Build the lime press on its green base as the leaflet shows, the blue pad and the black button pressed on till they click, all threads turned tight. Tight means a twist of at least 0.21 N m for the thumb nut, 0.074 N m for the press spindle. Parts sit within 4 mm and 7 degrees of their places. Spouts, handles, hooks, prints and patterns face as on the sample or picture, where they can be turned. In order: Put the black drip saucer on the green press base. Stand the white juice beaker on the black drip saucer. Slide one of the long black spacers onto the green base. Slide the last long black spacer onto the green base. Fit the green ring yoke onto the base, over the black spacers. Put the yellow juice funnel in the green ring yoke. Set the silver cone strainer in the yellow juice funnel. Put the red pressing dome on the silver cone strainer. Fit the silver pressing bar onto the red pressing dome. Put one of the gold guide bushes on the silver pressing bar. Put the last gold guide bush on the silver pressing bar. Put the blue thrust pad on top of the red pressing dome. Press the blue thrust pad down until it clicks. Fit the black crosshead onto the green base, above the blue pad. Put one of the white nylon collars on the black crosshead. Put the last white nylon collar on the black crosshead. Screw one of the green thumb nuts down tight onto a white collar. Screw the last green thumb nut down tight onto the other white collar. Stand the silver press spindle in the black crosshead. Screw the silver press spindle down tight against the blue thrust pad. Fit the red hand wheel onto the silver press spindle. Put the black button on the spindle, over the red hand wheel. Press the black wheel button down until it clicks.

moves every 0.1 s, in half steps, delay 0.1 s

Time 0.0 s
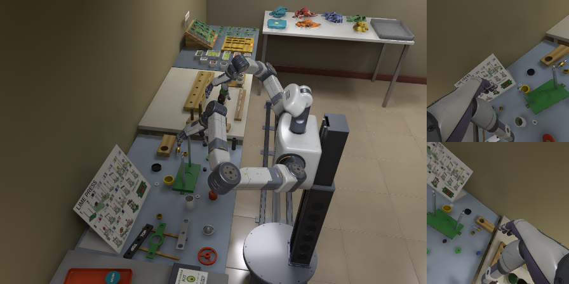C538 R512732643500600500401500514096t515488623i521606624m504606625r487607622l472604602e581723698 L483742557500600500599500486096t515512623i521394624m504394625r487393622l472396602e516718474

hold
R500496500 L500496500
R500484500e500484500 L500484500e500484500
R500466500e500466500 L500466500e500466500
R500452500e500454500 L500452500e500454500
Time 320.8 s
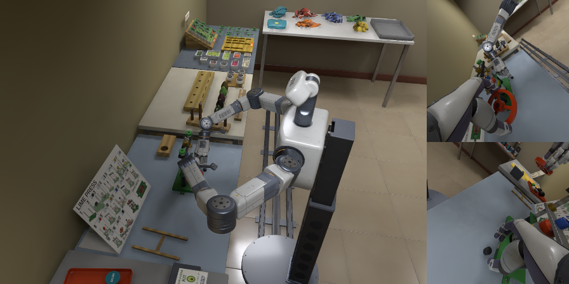C538 R496818607500600500485500401046t515516624i524578625m506577625r490540566l479539560e566745663 L485772538499599514500514401078t515500625i524406626m507407625r489457555l478458551e513715430

L478448596500482500500e450454580
L476450598498482500500e452450591
L473452599496482500500e460442596
L475458602496480500500
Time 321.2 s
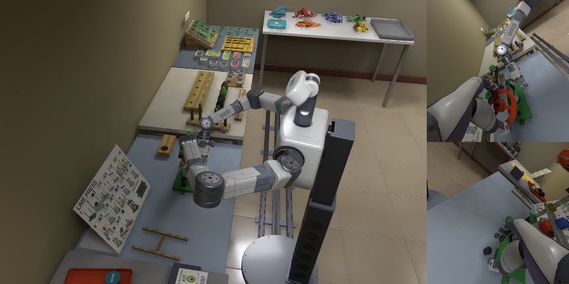C538 R496818607500600500485500401046t515516624i524578625m506577625r490540566l479539560e566745663 L480761558497599512513512402078t515500625i524406626m507407625r489457555l478458551e502705447

L473462603494478499500
L473472605492478497500
L473484603490476497500e485464623
L474498592488478497500e492474616
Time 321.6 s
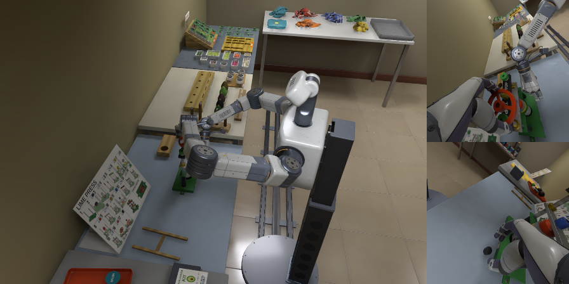C538 R496818608500600500485500401046t515516624i524578625m506577625r490540566l479539560e566745663 L474754580498600506528507404078t515500625i524406626m507407625r489457555l478458551e496695470

L479504570488482497500e498484595
L489506537494488497500
L497502512
hold
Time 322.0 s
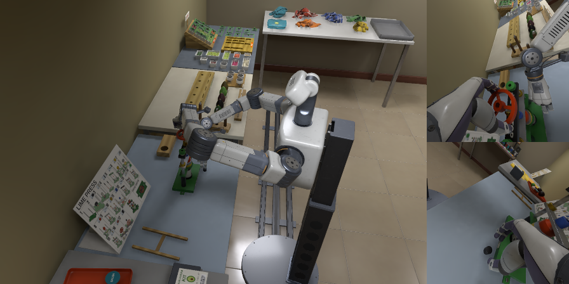C538 R496818608500600500485500401046t515516624i524578625m506577625r490540566l479539560e567745663 L471755592500600500539500408078t515500625i524406626m507407625r489457555l478458551e495692490

hold
Lt499481500
hold
L502500498500500504500
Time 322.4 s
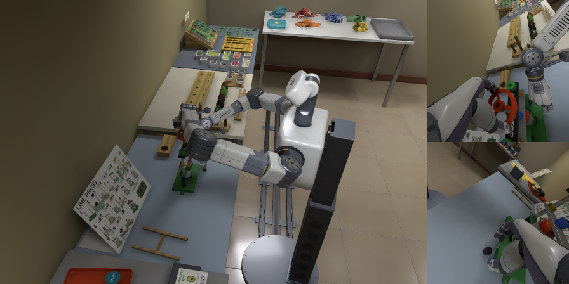C538 R496818607500600500485500401046t515516624i524578625m506577625r490540566l479539560e566745663 L471755592500600500539500408078t515500625i524406626m507407625r489457555l478458551e495692490

L505504493497500508500
L507510493497500508500
L506514497
L502518498
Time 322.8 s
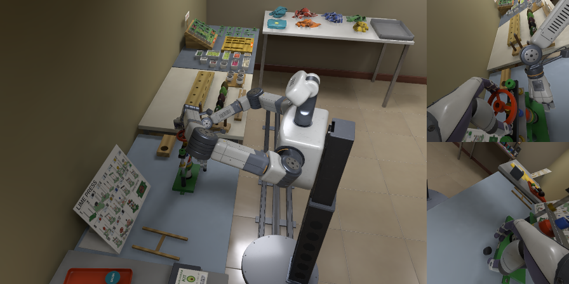C538 R496818607500600500485500401046t515516624i524578625m506577625r490540566l479539560e567745663 L472757591496600499539501408078t514500625i524407626m507407625r489457555l478458551e495690490

L500518500
L500518500t501480501i499508501
L500518500
L500514500
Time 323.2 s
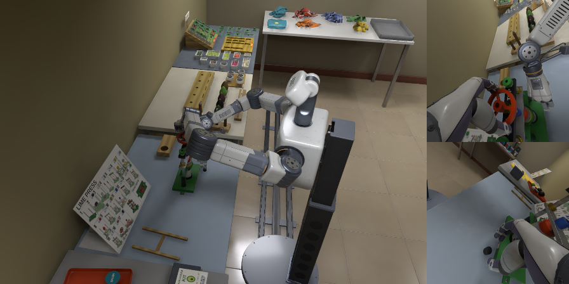C538 R496818608500600500485500401046t515516624i524578625m506577625r490540566l479539560e567745663 L472760591496600499539500408078t514500625i524407626m507407625r489457555l478458551e495691490

hold
hold
hold
hold
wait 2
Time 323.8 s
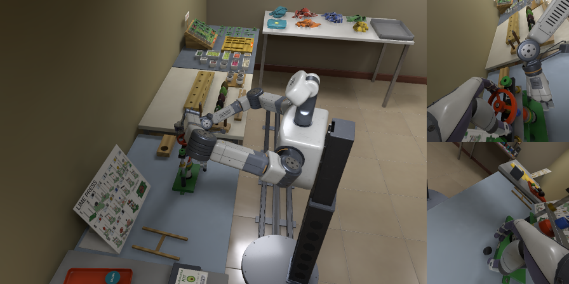C538 R496818608500600500485500401046t515516624i524578625m506577625r490540566l479539560e567745663 L472762591496600499539500408078t515500625i524406626m507407625r489457555l478458551e495692490

L498498498
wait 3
L500510498
L500518498500500502500
L500516498
hold
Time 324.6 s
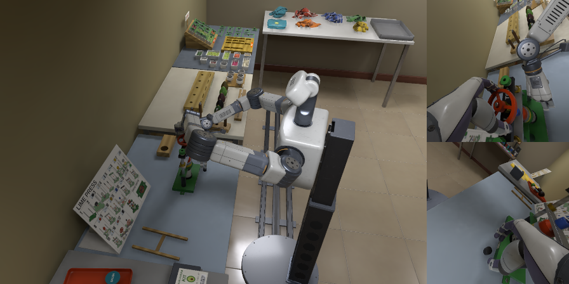C538 R496818608500600500485500401046t515516624i524578625m506577625r490540566l479539560e567745663 L472764591495600499539501408078t516499625i524406626m507406625r489457555l478458551e494693490

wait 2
Lt499491501i499505501m500506500
L498500498t500501500i500501500m500501500
Lt500502500i500498500m500498500
L498496498t500504500i500496500m500496500
L499476490500498500500t499506499i500496500m500491500r500501502l500501501e507482489
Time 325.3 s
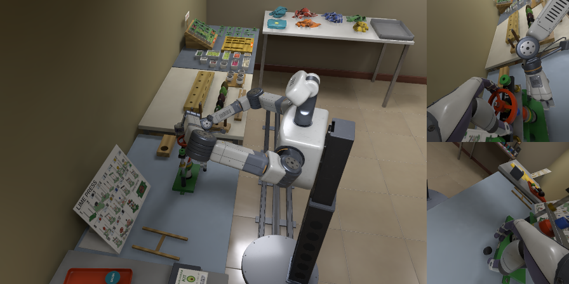C538 R496818608500600500485500401046t515516624i524578625m506577625r490540566l479539560e567745663 L472764591495600499539501408083t516502625i524404626m507404625r489457555l478458551e494693490

L499456476502496502500t499506499i500493499m500491500r501504504l501503503e511470473
L499460441503488506500i500494499m500495500r500501505l500501504e517462444
L497476409505480509500t500503499i500497499r500501503l501501506e523464416
L501494391503478504500r500500506l501501505
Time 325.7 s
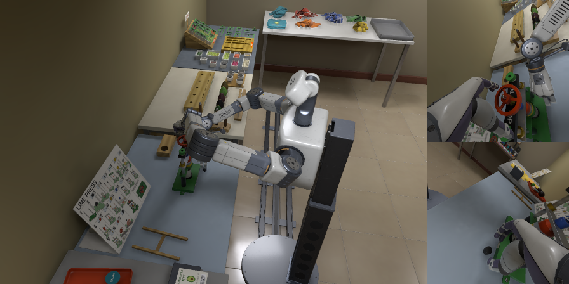C538 R496818608500600500485500401046t515516624i524578625m506577625r490540566l479539560e567745663 L471758585493600500542503409096t515508624i524397625m507396625r490459559l478460553e496688484

L506502390502478500500
L512508391500480498500t500501500r500501504l500500502
L515512393499480496500r500500502e532504407
L517516393499482496500l500500501e532522405
